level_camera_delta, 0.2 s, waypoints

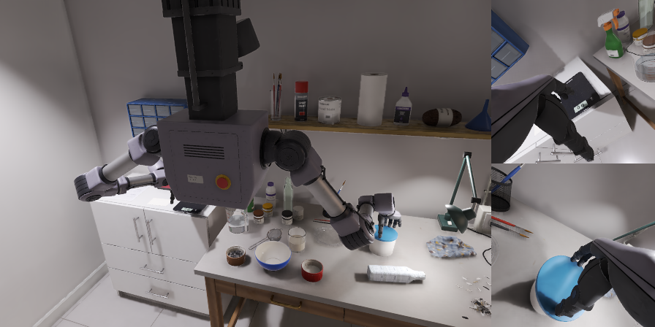R 578 836 1168, 2 100 1, 63 -2 77, 83, tips 14 -3 124, 25 95 126, 5 94 124, -15 95 121, -38 94 107. L -377 739 1384, 0 100 0, -32 0 -95, 96, tips 15 12 123, 26 -105 124, 5 -106 125, -16 -106 122, -40 -102 103. Base. Camera 948, -2 38 92, 100 5 0

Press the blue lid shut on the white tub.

R489523492499500501485t501512501i500495500m500497501r500500500l499500500 L502502501500500500500 B500500500
